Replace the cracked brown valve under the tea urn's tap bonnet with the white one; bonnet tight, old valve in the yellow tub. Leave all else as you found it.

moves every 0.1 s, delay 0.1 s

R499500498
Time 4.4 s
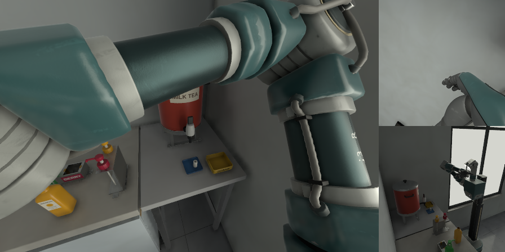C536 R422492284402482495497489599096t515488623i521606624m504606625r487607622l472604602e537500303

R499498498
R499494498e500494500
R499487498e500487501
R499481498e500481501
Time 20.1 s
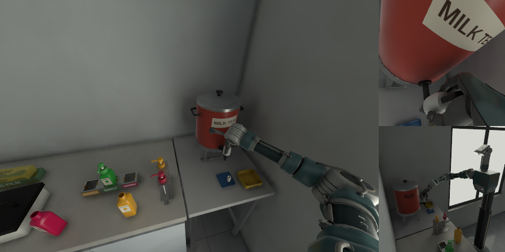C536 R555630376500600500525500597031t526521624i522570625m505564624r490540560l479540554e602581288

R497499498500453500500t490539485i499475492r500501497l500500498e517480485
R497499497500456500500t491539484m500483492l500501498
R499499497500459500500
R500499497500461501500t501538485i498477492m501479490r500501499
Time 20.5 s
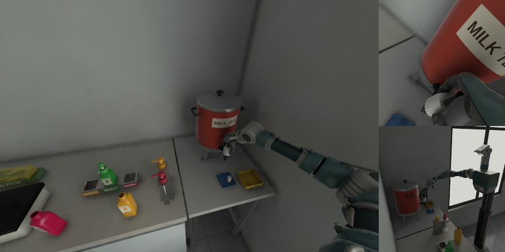C536 R554630376501600500460500592032t512522624i524569625m505568625r490541557l479541551e607575283

R501499497500461501500
R501499497500461500500t506537485r499501499l500501499
R501499497500459499500
R502499497499453499500
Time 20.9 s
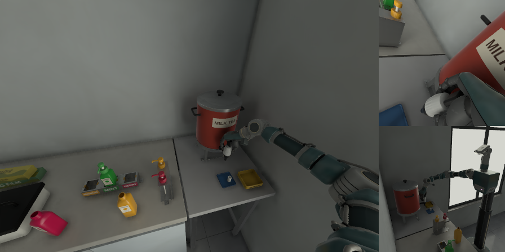C536 R554630376500600501416500554032t511522624i526569625m508569625r490542556l478542551e603578288

R502499497499448499500t507537486m497477490r500501499
R502499497499446500500e456502542
R503499497499449500500t505527492i496484496m498483494r500501500
R503498497499458499500t501508499i499495499m501495499r500500501
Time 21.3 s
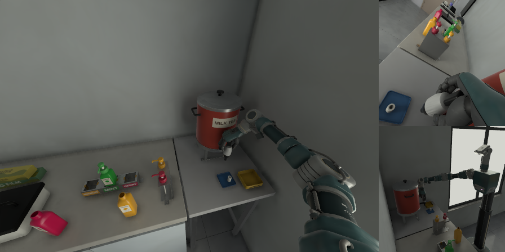C536 R554630377499600501402499480032t512522624i525570625m506569625r490543556l478542550e587580304

R503499497499470498500t499499500i501500500m502501500r500499500
R503499496499484498500t498498500i501500500m501501500r500499500
R503499496t498498499i500500499m501501499
Rt499497499i500500499m501500499
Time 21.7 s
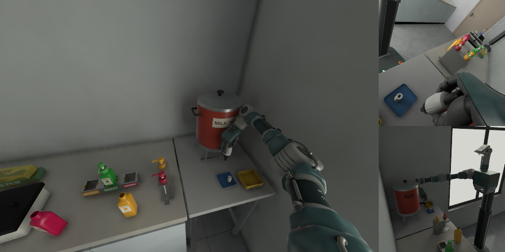C536 R555629376499600501411500454038t511521624i526574626m507574626r490542556l478542550e579578310

R502500496499503499500t500494500i499503499m501503499r500499502l500499501
R501500497499513499500t502493501i498507500m500506499r500499504l501498505e511500493
R501500496499525499500t503495501i498507500m499506499r500499503l500499504
R500499496499540499500t503498501i498506500m498504499r500499506l501498504
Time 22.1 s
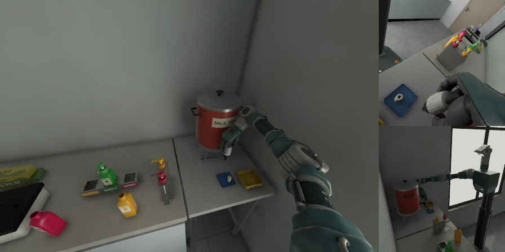C536 R555630376500600501404500472051t513514624i525580625m508580625r490541559l478540554e584579306

R499499497499551500500i499500500m498500500l500499504
R499498497500554500500m499498500r500500504l501499504
R498498497500553500500i500497500r500501503l500501503e535489466
R497499497500548501500r500500502l501500502
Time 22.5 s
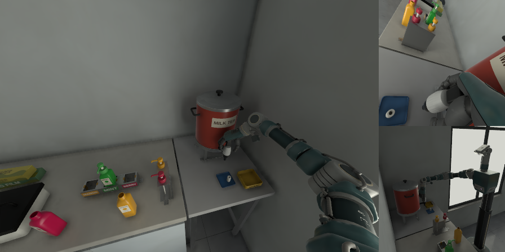C536 R555629376501600500411501546051t514514624i524580625m506580625r490540564l479539558e601578290

R498500498500542501500r500500502
R498500499500539501500
R498500498500538500500
R499500498500538500500e501504497
